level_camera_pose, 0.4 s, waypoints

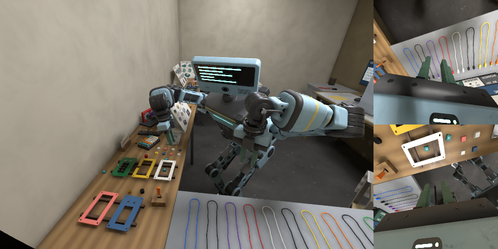R -78 460 707, 23 97 -3, 16 -1 99, 26. L 215 394 477, 1 100 1, 79 0 -61, 26. Base. Camera 645, 0 46 89, 100 1 0
R480615427523597497516499599026 L554598369501600501579500439026 B500500500

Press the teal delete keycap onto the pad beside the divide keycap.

R466650425525597497516499599026
